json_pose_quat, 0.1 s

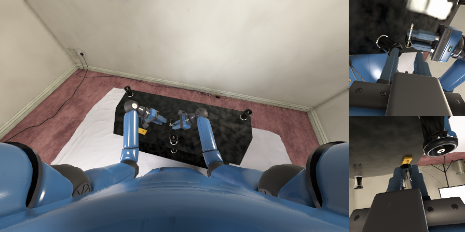R 471 -3 571, 0 71 -71, -100 0 0, 19. L 471 78 642, 0 -70 -72, 0 -72 70, 32. Base. Head 0 58. Camera 98 0 1318, 52 0 -85, 0 -100 0
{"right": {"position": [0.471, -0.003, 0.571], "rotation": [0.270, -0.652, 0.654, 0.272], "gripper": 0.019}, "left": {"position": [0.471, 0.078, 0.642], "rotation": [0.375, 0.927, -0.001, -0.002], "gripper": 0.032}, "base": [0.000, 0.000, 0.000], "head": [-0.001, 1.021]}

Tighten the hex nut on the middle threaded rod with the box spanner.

{"right": {"position": [0.471, -0.004, 0.571], "gripper": 0.007}, "left": {"position": [0.470, 0.060, 0.627], "rotation": [0.380, 0.925, -0.002, -0.001]}, "head": [0.001, 1.021]}
